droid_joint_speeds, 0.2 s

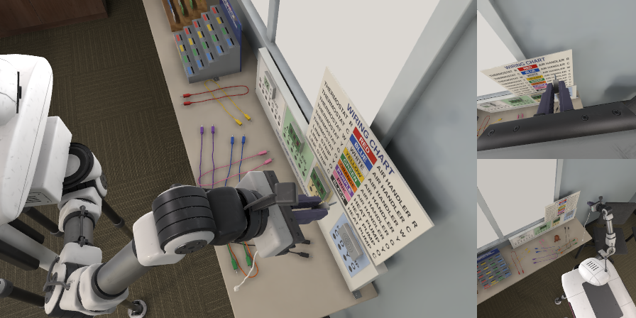R joints 78 112 -44 72 -75 79 -2, 753 -272 1371, 85 18 -50, 20 -98 0, 11. Torso joints 569. Base. Camera 609 -462 1850, 6 52 -85, 99 -12 0

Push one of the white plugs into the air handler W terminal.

[0.00, 0.00, 0.00, 0.00, 0.00, 0.00, 0.00, 1.00, 0.000, 0.000, 0.000, 0.00]
